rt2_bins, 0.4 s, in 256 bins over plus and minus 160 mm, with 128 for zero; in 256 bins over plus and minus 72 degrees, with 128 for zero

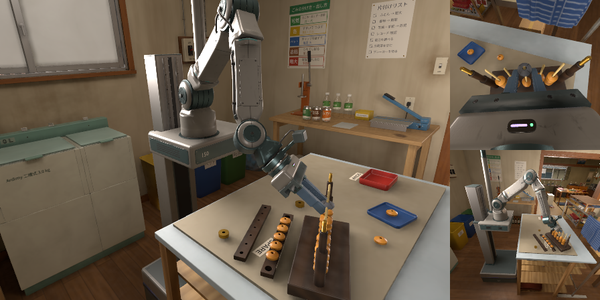R 662 -140 160, 71 28 -64, 38 -93 1, 27. Base. Camera 901 -669 489, -68 66 -33, 70 71 -4

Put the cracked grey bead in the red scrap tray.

0 127 154 172 128 129 131 195 128 128 128
